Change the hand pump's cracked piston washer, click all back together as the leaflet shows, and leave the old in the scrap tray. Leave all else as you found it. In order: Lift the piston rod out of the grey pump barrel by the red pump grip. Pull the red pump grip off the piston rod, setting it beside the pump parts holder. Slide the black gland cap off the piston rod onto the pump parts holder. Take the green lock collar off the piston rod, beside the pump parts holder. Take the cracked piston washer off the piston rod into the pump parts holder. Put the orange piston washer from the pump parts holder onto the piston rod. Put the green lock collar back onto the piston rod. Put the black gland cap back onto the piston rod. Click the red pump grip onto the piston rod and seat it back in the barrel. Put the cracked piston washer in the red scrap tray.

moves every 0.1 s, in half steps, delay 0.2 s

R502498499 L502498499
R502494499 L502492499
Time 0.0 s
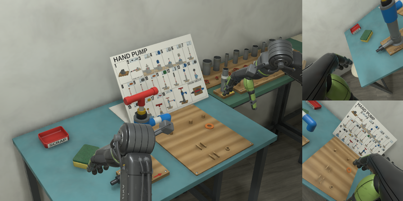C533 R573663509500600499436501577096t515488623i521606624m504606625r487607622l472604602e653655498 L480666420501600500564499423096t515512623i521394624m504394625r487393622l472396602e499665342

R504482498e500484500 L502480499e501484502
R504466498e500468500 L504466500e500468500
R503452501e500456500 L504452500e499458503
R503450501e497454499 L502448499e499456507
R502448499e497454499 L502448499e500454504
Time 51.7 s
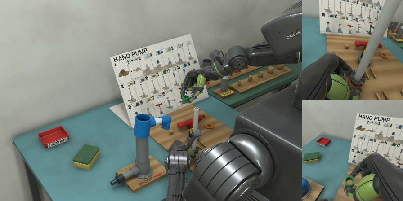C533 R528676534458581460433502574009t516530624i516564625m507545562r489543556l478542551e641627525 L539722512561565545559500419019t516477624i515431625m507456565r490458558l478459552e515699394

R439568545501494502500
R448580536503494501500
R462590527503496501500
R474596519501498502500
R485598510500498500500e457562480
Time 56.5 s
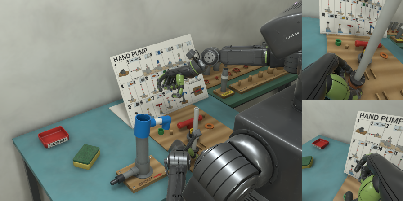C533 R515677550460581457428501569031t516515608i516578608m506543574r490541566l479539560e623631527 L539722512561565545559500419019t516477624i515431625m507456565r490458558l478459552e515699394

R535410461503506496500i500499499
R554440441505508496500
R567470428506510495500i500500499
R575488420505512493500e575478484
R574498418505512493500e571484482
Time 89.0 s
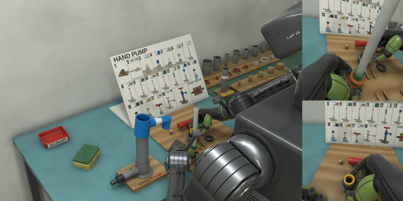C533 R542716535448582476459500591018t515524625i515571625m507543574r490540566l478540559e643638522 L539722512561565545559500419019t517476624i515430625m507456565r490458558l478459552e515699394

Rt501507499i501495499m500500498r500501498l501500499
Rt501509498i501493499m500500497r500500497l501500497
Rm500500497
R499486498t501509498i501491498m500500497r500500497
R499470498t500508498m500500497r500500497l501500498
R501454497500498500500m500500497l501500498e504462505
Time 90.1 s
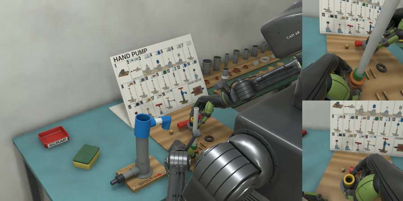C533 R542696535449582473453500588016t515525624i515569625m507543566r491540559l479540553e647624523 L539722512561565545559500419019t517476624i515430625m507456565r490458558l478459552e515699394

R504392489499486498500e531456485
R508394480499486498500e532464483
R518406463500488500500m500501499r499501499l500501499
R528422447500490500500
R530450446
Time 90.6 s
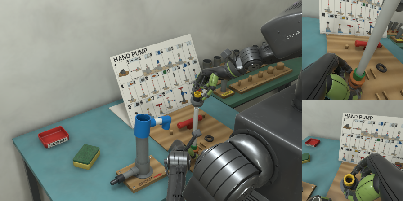C533 R544668531453582468443500582017t515525624i515569625m507545564r490541557l479541551e656612518 L539722512561565545559500419019t517476624i515430625m507456565r490458558l478459552e515699394

R525476455500496500500r500502499
R513492472
R504498489
hold
hold
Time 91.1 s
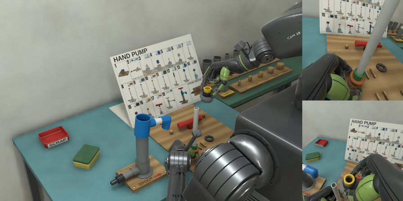C533 R550661521454582466441500581017t515525624i515569625m507545563r490543556l478542551e663612514 L539722512561565545559500419019t517476624i515430625m507456565r490458558l478459552e515699394

hold
R488500484498500501500
R474502473
R467502467
R466502465
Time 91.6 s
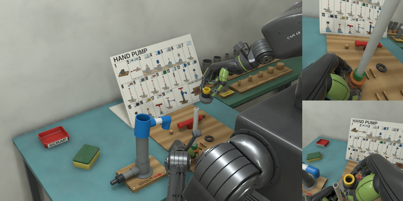C533 R547662519454582465441501580017t515525624i515569625m507545563r490543556l478542551e660611516 L539722512561565545559500419019t517477624i515431625m507456565r490458558l478459552e515699394

R473504471e468486513
R482504480e473492508
R489504490
R494506496
R497506499
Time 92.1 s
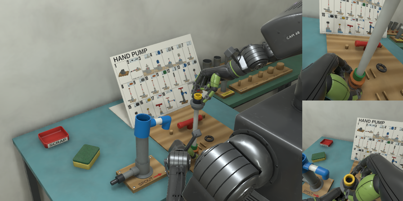C533 R540664513454582465441501580017t515525624i515569625m507545563r490543556l478542551e652610519 L539722512561565545559500419019t517477624i515431625m507456565r490458558l478459552e515699394

R498506501
R497506499
R497508499
R499508498
R502508495
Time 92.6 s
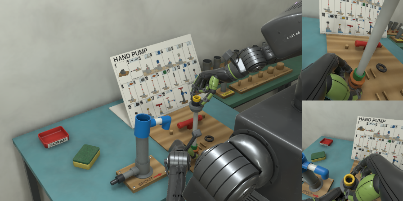C533 R540666514454581465441501580017t515525624i515569625m507545563r490543556l478542551e651611520 L539722512561565545559500419019t517477624i515431625m507456565r490458558l478459552e515699394

hold
hold
hold
R501514497
R501534497t502509498
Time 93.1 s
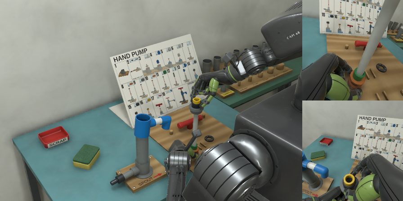C533 R540668513454581465441501580017t515525624i515569625m507545563r490543556l478542551e651611520 L539722512561565545559500419019t517477624i515431625m507456565r490458558l478459552e515699394

R501556497
R500572496
R500584496e485542510
R501588497
R501582497
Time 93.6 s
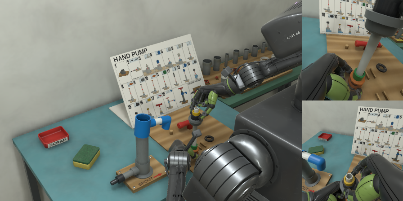C533 R540684513454581465440501580017t516525624i515569625m507545563r490543556l478542551e649620522 L539722512561565545559500419019t517477624i515431625m507456565r490458558l478459552e515699394

R501570497
R501548497
R501532497
R500524496
R501518497
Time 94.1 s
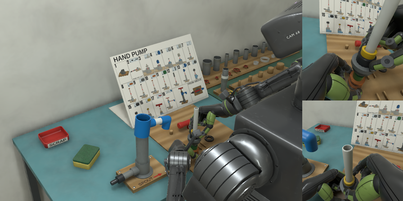C533 R540703513454581465440501580017t516525624i515569625m507545563r490543556l478542551e646631523 L539722512561565545559500419019t517477624i515431625m507456565r490458558l478459552e515699394

R499508498
hold
hold
hold
R501508497
R501512497
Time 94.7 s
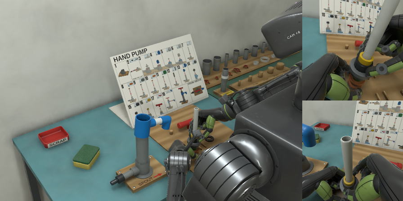C533 R540704513453581465441500580017t516525624i516569625m507545563r490543556l478542551e646633522 L539722512561565545559500419019t517477624i515431625m507456565r490458558l478459552e515699394

R501516497t499509499
R501522497
R501526497
R500530496e490508503
R502530495
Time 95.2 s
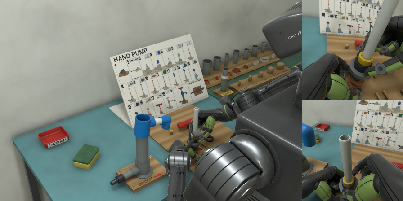C533 R540705513452581465440499580018t519524625i516567624m507545563r490543556l478542551e646634522 L539722512561565545559500419019t516476624i515430626m507456565r490458558l478459552e515699394

hold
hold
R502520495
R502512495
R500504496
R500498496
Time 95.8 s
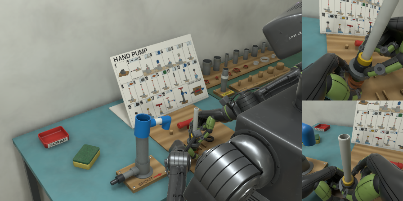C533 R540705513452581465440499580017t520524625i516567624m507545563r490543556l478542551e645634523 L539722512561565545559500419019t516476624i515430626m507456565r490458558l478459552e515699394

R501498497
R501498497t500510498
hold
hold
Rt500505499i500496499
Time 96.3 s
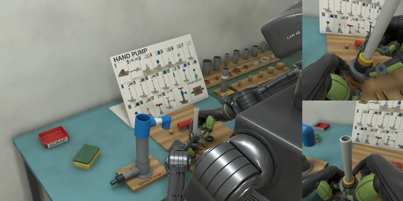C533 R540704513453581465441501580017t517525625i516568625m507545563r490543556l478542551e645633523 L539722512561565545559500419019t516477624i515430625m507456565r490458558l478459552e515699394

R499498498t499500500i500499500
R499496498t500498500i500502500
Rt500496500i500504500
Rt500496500i500504500
R501496497i500502500
R501492497
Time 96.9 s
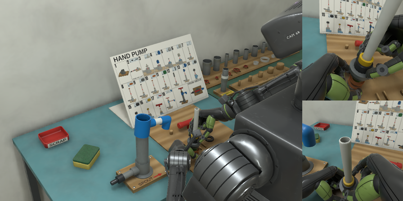C533 R540704513454581465441501580023t517521625i515572625m507545563r490543556l478542551e645633523 L539722512561565545559500419019t516477624i515430625m507456565r490458558l478459552e515699394

R504486500t499498499m500499505r500499502l500499501
R513474509t499499499i500501500m500498507r500498506l501498505
R521460516m500498507r500499505l500499504
R522458527503500496500t499501500m500500506r500499503l500499503
R516466539506500490500m500500504r500498504l500500502
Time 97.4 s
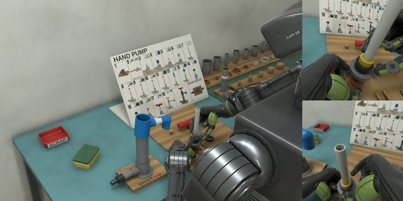C533 R543699515454581465441501581025t516518624i515573625m507543569r490541560l479540555e649629522 L539722512561565545559500419019t516477624i515430625m507456565r490458558l478459552e515699394

R503486552512500483500
R492506562518500478500m500500502l501500502
R486516569521500474500r500500502e445478515
R484516574522500472500l500500502e442490514
R483516577523500469500r500501501l500500502e442494512
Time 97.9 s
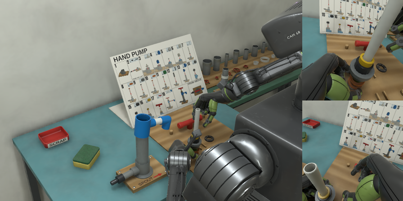C533 R544698531468592476441500581024t515519624i515574625m507543574r490539565l479540557e644619524 L539722512561565545559500419019t516477624i515430625m507456565r490458558l478459552e515699394

R485518576524500471500r500501501e436498511
R485518571523500474500e442508508
R485516567521500474500
R488512550515500480500
R491506533511500486500
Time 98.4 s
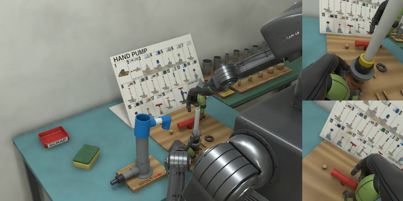C533 R542703553494600495441501580024t515519624i515574625m507543574r490540566l478540559e627620526 L539722512561565545559500419019t516477624i515430625m507456565r490458558l478459552e515699394

R499502516
hold
R501498497
hold
Ri500501501
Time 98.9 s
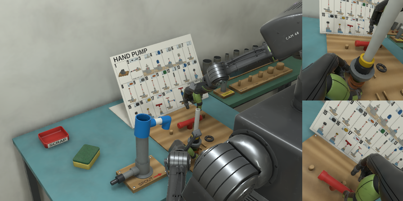C533 R541705558500600499441501580024t515519624i515574625m507543574r490540566l478540559e623620527 L539722512561565545559500419019t516477624i515430625m507456565r490458558l478459552e515699394

Rt500497501i500505502m499500504
Rt500487501i502514502m498505522
Rt500477500i503521500m497528543
Rt500473498i506524498m500552544
Rt500480497i503514498m502552527
Ri505509498m501538508
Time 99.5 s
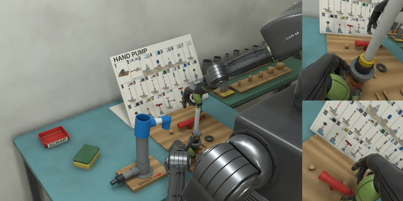C533 R541705558500600499441501580069t515498625i519596626m505567617r490540566l478540559e623620527 L539722512561565545559500419019t516477624i515431625m507456565r490458558l478459552e515699394

Ri503504499m501518501
Rt500499500m500508500
hold
hold
R496510491502504499500t500515502i500491501m500491500
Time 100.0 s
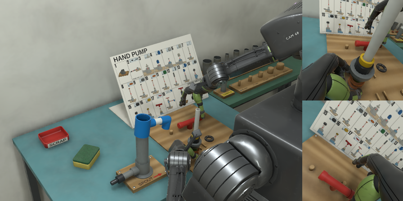C533 R541705558500600499441501580096t515487623i523606624m506606626r490540566l478540559e623620527 L539722512561565545559500419019t516477624i515431625m507456565r490458558l478459552e515699394

R490522485502508499500t500512501i500488501m500488500
R490532485500506500500t500512501i500487501m500489500
R492538488500504500500t500510500i500489500m500488500
R497536493t500512500i500489500m500488500
R500528496t500511500i500490500m500488500e488514499
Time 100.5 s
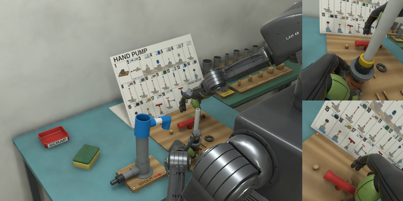C533 R539712555500600499444501583074t515503625i523591626m506593626r490540566l478540559e619624527 L539722512561565545559500419019t516477624i515431625m507456565r490458558l478459552e515699394

R501514497t500510500i500489500m500488500
Rt500510500i500488500m500488500
Rt500509500i500490500m500490500
Rt500503500
Rt500503500
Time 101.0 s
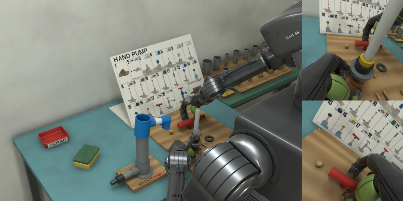C533 R539716555500600500444501583037t515520625i523572626m506572626r490540566l478540559e618626527 L539722512561565545559500419019t516477624i515431625m507456565r490458558l478459552e515699394

Rt500502499i500497499m500498499
Rt500504500i500494500m500495500
Rt500505500m500495500
Ri500496500m500495500
Rt500505500i500494500m500495500
Rt500505500i500494500m500495500
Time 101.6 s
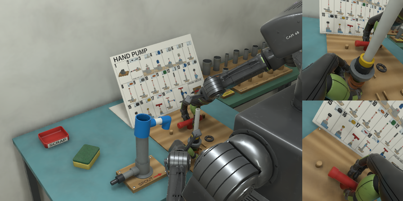C533 R539716555500600500444501583026t515525625i523566626m506566625r490540566l478540559e618626527 L539722512561565545559500419019t516477624i515431625m507456565r490458558l478459552e515699394

Rt500505500i500495500m500495500
Rt499500500i500499500m500495500
Rt500507498i500496499m500497499r500500499
Rt501516495i499492497m500494497r500500497l501500498
Rt502524492i498489496m500492495
